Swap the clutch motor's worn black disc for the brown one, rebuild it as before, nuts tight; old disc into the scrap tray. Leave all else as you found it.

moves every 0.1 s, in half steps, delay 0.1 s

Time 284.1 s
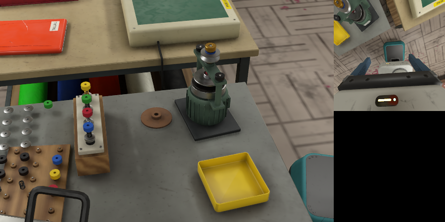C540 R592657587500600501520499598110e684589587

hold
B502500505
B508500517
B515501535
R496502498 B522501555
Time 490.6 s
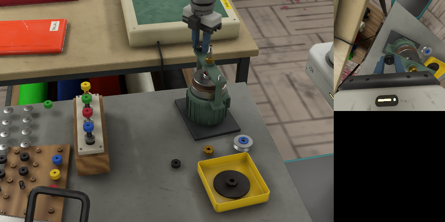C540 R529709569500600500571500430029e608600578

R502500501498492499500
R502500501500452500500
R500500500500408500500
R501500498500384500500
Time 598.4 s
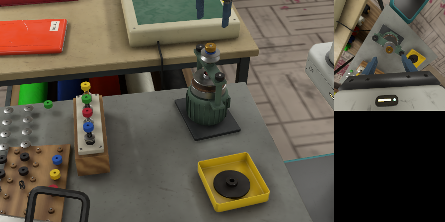C540 R535674550500600500580500440070e622594575

hold
hold
hold
hold
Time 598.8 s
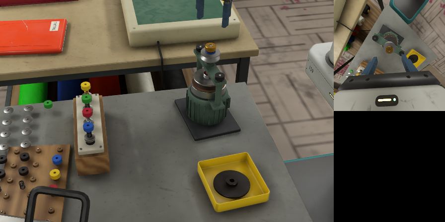C540 R535674550500600500580500440070e622594575

done
